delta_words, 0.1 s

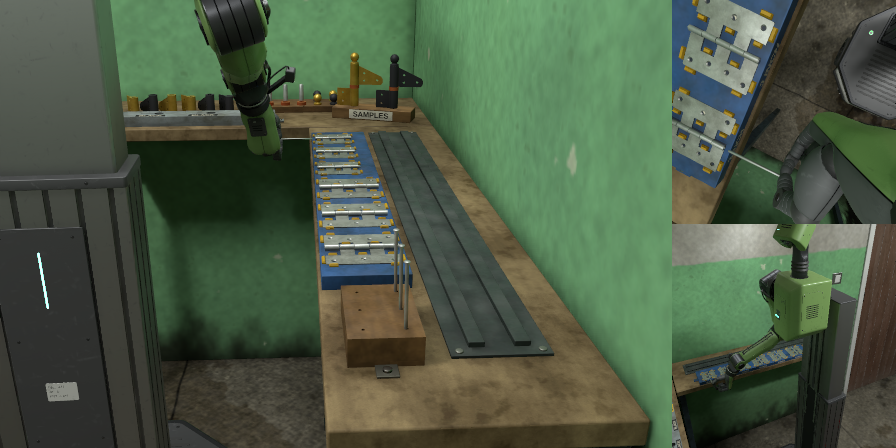R -121 388 1448, 16 37 92, 4 93 -38, 0, tips 17 39 106, 19 52 108, 6 45 63, -10 43 56. Base. Camera 406, 0 37 93, 100 0 0

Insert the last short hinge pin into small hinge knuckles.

R right 2 away 1 tipnear 2 cw 1t500506496i501495497m500499501r500500500 B500500500
